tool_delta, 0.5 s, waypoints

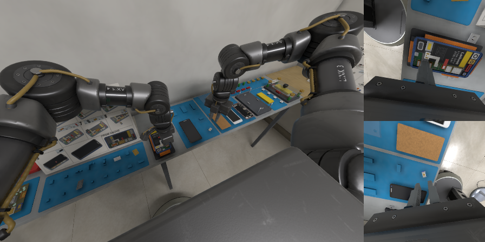R 162 460 406, 0 100 0, 80 0 -60, 19. L -78 525 304, 0 100 0, -43 0 90, 0. Base. Camera 565, 0 76 64, 100 0 0

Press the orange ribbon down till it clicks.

R501499501500500500500 L521500482502501510527 B500500500
